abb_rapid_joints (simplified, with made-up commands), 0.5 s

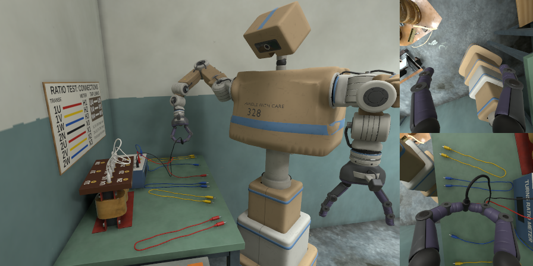R joints 49 128 -78 132 -40 23 147, 153 -461 209, 23 35 -91, 71 -70 -9, 7, tips 0 -13 130, 0 11 130. L joints 101 60 -102 141 -84 1 -71, 251 330 182, 0 0 -100, 47 -88 0, 126, tips 0 75 146, 0 -74 147. Torso joints 533. Base. Camera 880 400 531, -69 -69 -23, -70 71 -3
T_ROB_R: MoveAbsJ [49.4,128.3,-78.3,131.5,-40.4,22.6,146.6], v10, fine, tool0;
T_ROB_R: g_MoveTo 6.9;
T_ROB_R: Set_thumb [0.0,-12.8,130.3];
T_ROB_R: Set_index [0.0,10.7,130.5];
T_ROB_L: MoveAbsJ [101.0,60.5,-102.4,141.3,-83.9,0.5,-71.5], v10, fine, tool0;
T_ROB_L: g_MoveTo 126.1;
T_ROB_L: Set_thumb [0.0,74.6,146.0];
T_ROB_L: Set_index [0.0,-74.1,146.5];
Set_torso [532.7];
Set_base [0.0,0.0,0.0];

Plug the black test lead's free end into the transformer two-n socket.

T_ROB_R: MoveAbsJ [56.1,113.4,-84.7,132.0,-24.0,3.7,155.7], v300, fine, tool0;
T_ROB_R: g_MoveTo 0.0;
T_ROB_R: Set_thumb [0.0,4.7,117.8];
T_ROB_R: Set_index [0.0,-14.7,111.9];
T_ROB_L: MoveAbsJ [101.0,60.5,-102.4,141.4,-83.9,0.5,-71.5], v10, fine, tool0;
Set_base [0.1,-0.1,0.0];
